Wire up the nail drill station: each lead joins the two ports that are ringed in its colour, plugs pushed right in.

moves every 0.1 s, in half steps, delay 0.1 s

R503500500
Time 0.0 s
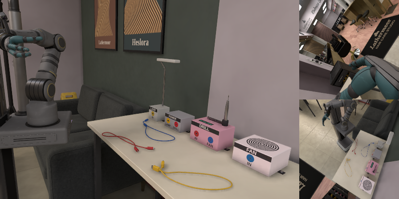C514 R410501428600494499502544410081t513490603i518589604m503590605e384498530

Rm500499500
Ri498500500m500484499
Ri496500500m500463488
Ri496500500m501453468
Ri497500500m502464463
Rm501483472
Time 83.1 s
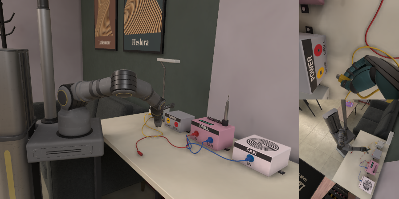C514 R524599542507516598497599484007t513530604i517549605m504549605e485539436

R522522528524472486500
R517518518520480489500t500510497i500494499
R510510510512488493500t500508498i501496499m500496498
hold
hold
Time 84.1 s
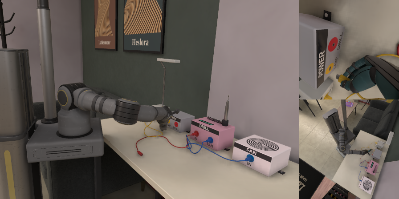C514 R528604548491500600505600501007t512529605i518549605m504549605e486558437

R527510514505500509500
R525506516
R520502512501500504500
R516498510
R515498509
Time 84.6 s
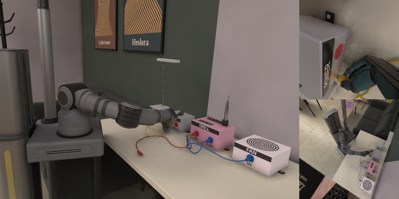C514 R533605550491498600500600502007t512529605i518549605m504549605e488561442

R512496508
R509496505
Rt501510496i499495498
Rt502512496i499494498m500495498
Rt502513496
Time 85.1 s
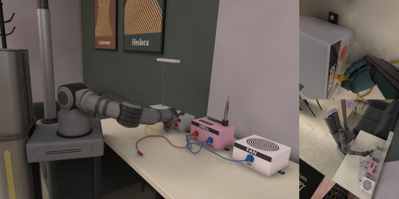C514 R534605551491498600500600502007t512529604i518549605m503549605e489562444

Ri500493498
hold
hold
R508498504
R513496507t503522490i499487494m501492496
R516496510t505533482i498479490m501488494
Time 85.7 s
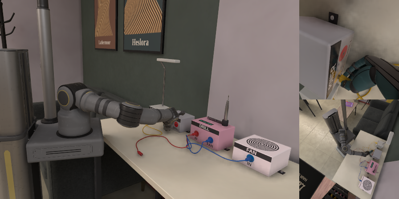C514 R534605551491498600500600502007t512529604i518549605m503548605e489562444

R517494512t506535479i498478488m501487493
R520494512
R521492514
Ri498477488m501486493
Rm501487494
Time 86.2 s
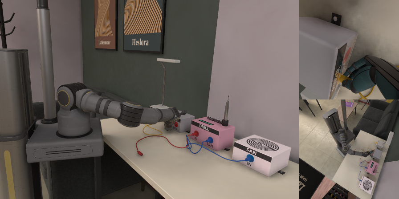C514 R536605552490499599500600501005t510532603i518549605m503549605e489562447

hold
hold
R507496502t504518492i499488495m501493497
R499498498t500499500i500499500m499500500
R498500497i500501500m500501500
Rt500499500i501501500m500501500
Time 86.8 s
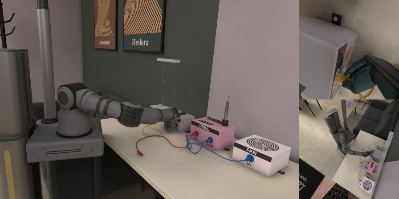C514 R536605552491498600500600502009t509530604i517551605m502551605e489562445

Rt500499500i500502500m500502500
Rt500498500i500502500m500502500
R501498492t501492500i500506500m500506500
R501498482t502493501m501507500
R501496466t503495501i500503500m501508500
R497492454m501507500
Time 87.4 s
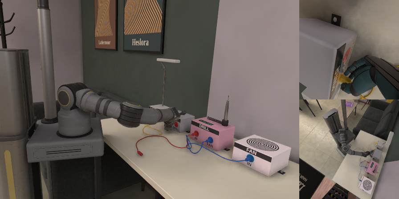C514 R536604551491498600500600502020t511523604i518557605m503555605e488562443

R486478447m501507501
R473462447m501506501
R460440453m501501501
R452428459m500496500
R457434468
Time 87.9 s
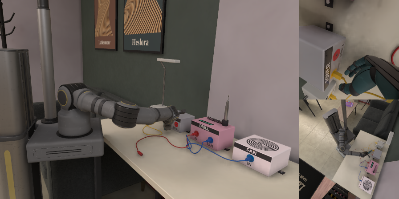C514 R532597541492498600501600502025t512522605i518557605m504562606e484556432

R467448478m499496500
R483470488
Rm500499500
R499494498
R500498500
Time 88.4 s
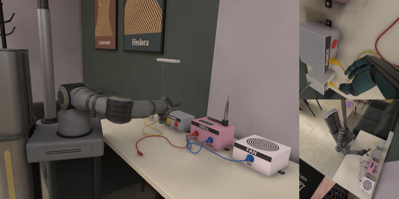C514 R526589537491498600501600502022t512522605i518557605m503557605e481552427

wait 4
Rt500497500i499505501m500497498
Rt500487501i498515502m500486488
Rt500476500i496525500m501482474
Rt500472499i496526498m502484465
Rt501478498i497518497m501493470
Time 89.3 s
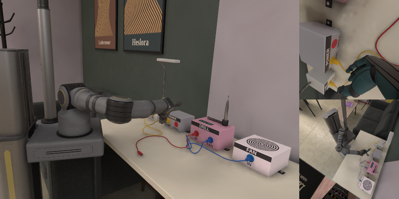C514 R526589537491498600500600502039t512506606i515576607m504540587e481552427

Rm501498485
Rt500495499m500499495
Rm500500497
R500498500t500502501i500497501
R498492497496504501500t500508501i500492500
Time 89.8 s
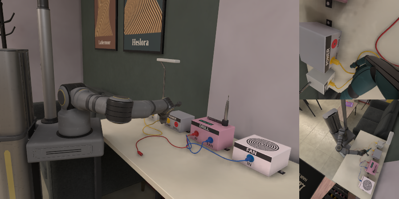C514 R526589537491498600500600502060t513490603i513588604m505536563e481552427

R492482493488508502500t500511498i500488495e496448498
R483470485478516505500t500512494i500488490e489410496
R477462477469522507500i500489487
R471460470462526507500i500490491
R469464464461528508500t497498492i501490495
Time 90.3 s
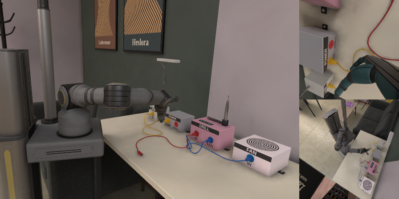C514 R523583534502513599497599487031t514509605i513568593m505537562e478535427

R465470459459528507500t499496490i501491499
R464474455459530507500t499499488i501495500
R463480447459530507500t499506492i500495500
R462484446461530508500t500510495
R462490443461528508500t501510497
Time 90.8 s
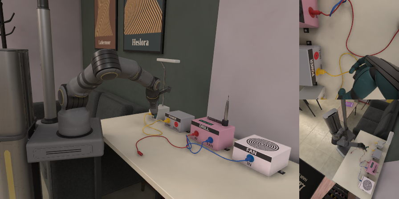C514 R516579524522541588487591461023t513512592i514558591m505537562e467511431

R463494440459528510500t501505499i500499500
R463500437459528510500
R462504436459530510500t500502500
R462510436459530507500t500504500
R463514435459528507500t500503500
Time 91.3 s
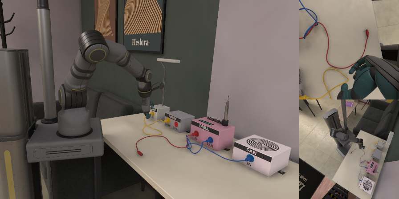C514 R509580510535566567471575441016t514519591i514558591m505537562e455498438

R465516436459528507500t500503499i500496499m500500499
R466520435459528510500t500501500i500499500m501500500
R466524438459530510500t500502499i500497499m500500499e478470556
R467526439459530510500t501500500i500501500m500500501
R470530440459530507500
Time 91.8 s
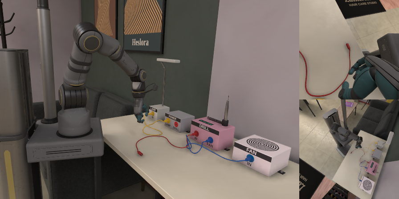C514 R502585496542583536454554430011t514522590i515555591m505536562e449491448

R471532444459530507500
R475534446459528507500
R477536452461528508500
R479538455459528510500
R480540459459530510500
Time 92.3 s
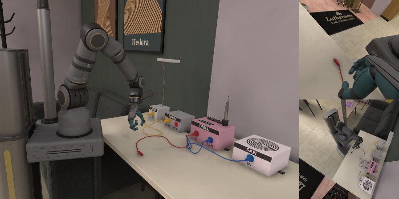C514 R496593484541591502437531429013t515521590i514557591m505536563e456492456

R484542467458530508500
R486544473459530507500
R489544480459528507500
R493542485462528507500
R497534492468522505500
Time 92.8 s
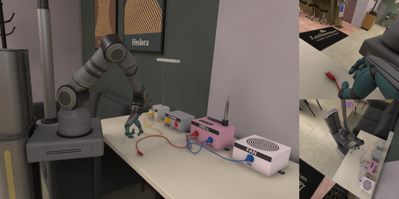C514 R493602477533588467421507439013t515521590i514557591m505536563e473504461

R499526496475516504500
hold
R499508498494504502500
R500502500
hold
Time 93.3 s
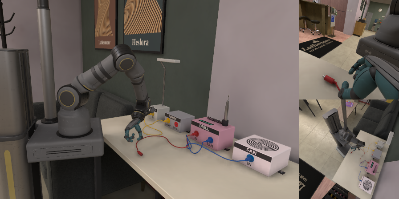C514 R493605476529585455417499445013t515521590i514557591m505536563e479510465

hold
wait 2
R507504489
R514508479500502500500
R523518464502502499500
R528526455
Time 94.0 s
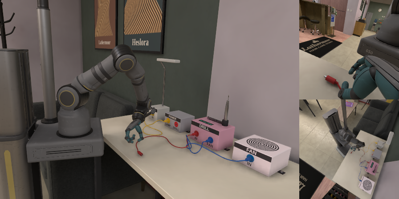C514 R494606473528585455416499445013t515521590i514557591m505536563e480510463

R526534456
R523538464500502497500
R514538479
R507532489
R502526496500500500500
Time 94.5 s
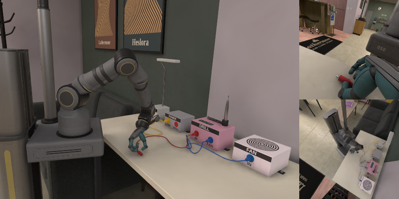C514 R499614467529585455416500446013t515521590i514557591m505536563e482515461

R500516500
R500510500
hold
hold
Rt500503500i500498500
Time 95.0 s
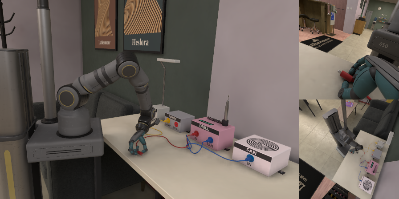C514 R499616467529585455416500446012t515521590i514557591m505536563e483516462

Rt500505500i501496500
hold
Ri500496500
Rt499502500i500496500
Ri500496500
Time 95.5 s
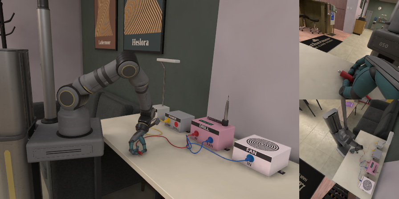C514 R499616467529585455416500446005t515526590i515552591m505536563e483516462

Rt499502500i500496500
Rt499498500i500499500
Rt500501499i501498499m500500499
Rt500505497i501495497m500500497
R502498499t500507497i501494497
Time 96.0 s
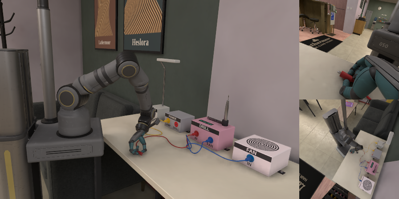C514 R499616467529585455416500446004t515527590i516549591m505536561e483516462

R500488500t500505498i500496498m500500497e497496492
R500476500t500503499i500497499m500500497
R500464500t501502500
R502458499m500500497
R502456499
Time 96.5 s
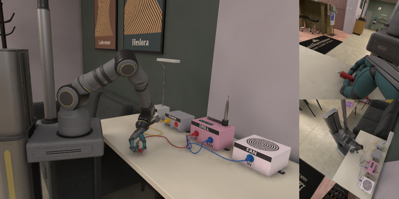C514 R499611467529585456416500446003t515527590i515549591m505537557e481513460

R499462498m500500498
R499474498
hold
hold
hold
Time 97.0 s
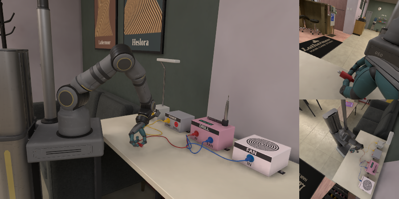C514 R498606467529585455416500446003t515527590i515549591m505537555e479510460

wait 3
R503500500
hold
hold
R500500500
hold
hold
R500492500503494500500
R501484502506486501500
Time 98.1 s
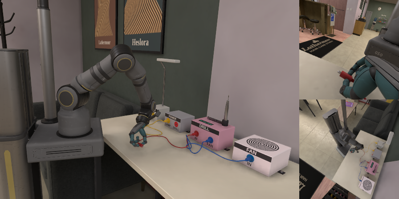C514 R499606467529585456416500446003t515527590i515549591m505537555e479510460

R503472508508474501500
R507466515511464501500
R513462526514456502500
R519464536517454502500
R523466548517452502500
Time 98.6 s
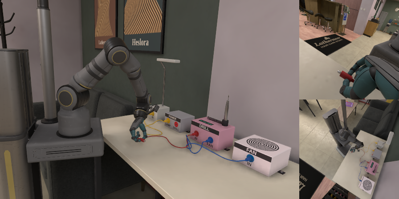C514 R501600471537588471432505427003t515527590i515549591m505537555e471502460

R528472557517452502500
R534476565516452500500e487488503
R537482573516454500500
R541488577517454502500
R543492583517452502500
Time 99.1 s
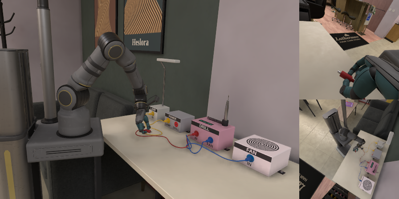C514 R507595486542591496460514409003t515527590i515549591m505537555e468499461

R546496586517452502500
R548498589517452502500
R551504590517454502500t500504498i500498499m500501499
R554506590516452500500t501505498i501497499
R554510590517452499500t501506498i501496499m500501498
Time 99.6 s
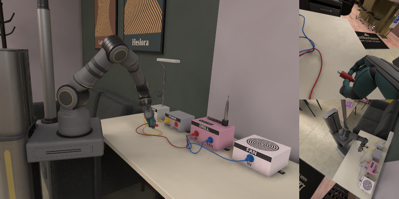C514 R517595505538590520493524403003t515527590i515549591m505537555e473503463

R554514587518452501500t501506498i501495498
R553518583518452501500t501506497i501494497
R554520577517452502500t501507497i501493496
R552524571516452500500
R551526564517454502500i501492497
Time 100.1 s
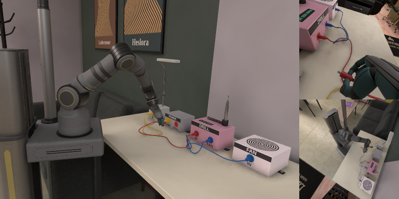C514 R528599524526587542525536410003t515528590i515549591m505538553e479510465

R548530554518454501500
R543530545518456501500
R535526531514462499500
R526520520510472500500
R516512510506484501500
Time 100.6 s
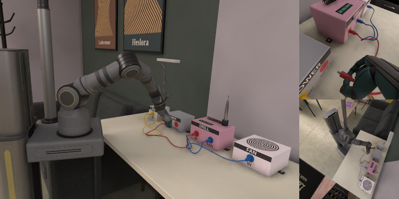C514 R535604534510582556550545426003t515528590i515548592m505538553e485518464

Rt501505498i501495497
Rt501503499i501497498
R500498497502500499500m500500501
Rt500503499
hold
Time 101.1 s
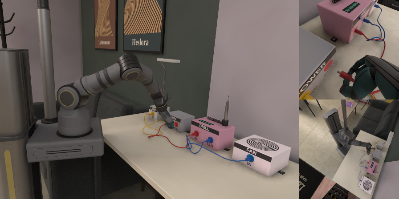C514 R536605534509581558552546428003t516527590i516549592m505538554e485519464

hold
R500500500
R503502500
R508506504502502499500
R516510510503506500500e511520507
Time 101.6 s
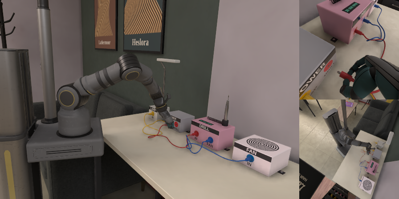C514 R537605535509581558552546428003t515527590i516549592m505538554e485519464

R522510515504508499500
R525508518
R522504515503504498500
R520500512
R515498509
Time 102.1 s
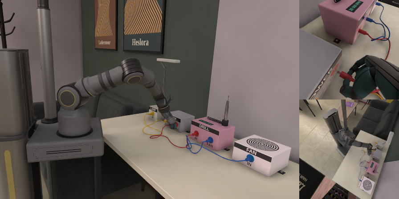C514 R541607538512580559549547427003t515527590i516549592m505538554e487523466

R512498508
R511498507
R508498507
Rt502504499i501495498
Rt502505498i501494497
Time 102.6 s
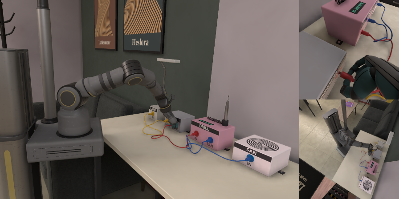C514 R543607539512580559549547427003t515527590i516549592m505538554e488524468

Rt502506498m500500499
Ri501493496
Rt502507497i501492496
Rt502508496i501491495
R507498505t503515492i503486491m500500501
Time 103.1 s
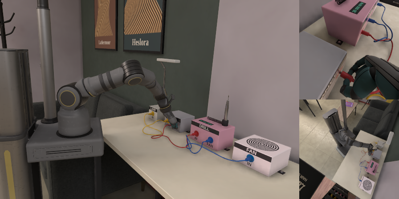C514 R543607539512580559549547427003t515528590i515548591m505538553e488524468

R509498508t504521487i505481486
R513498513m500500499
R514498514t504520489m500500499
R515496516
R517496515i505480486
